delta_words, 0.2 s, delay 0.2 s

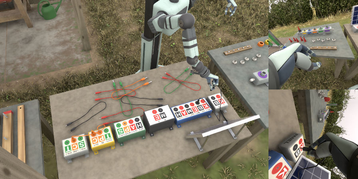R 521 1105 807, 22 77 -59, 94 -2 33, 2, tips 7 27 105, 14 44 106, 6 38 53, -9 36 47. L 748 987 1447, -31 84 -44, -82 0 57, 14, tips 13 -20 104, 13 -58 105, 6 -37 62, -9 -34 55. Base. Camera 1238, 0 81 58, 100 0 0

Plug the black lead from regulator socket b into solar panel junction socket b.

R right 16 down 26 near 25 tipnear 7 cw 1 tipright 3 close 2t506517495i503486494m500500500r500500500 L tipaway 0 close 1t500500500i500500500m499500500r500500500 B500500500
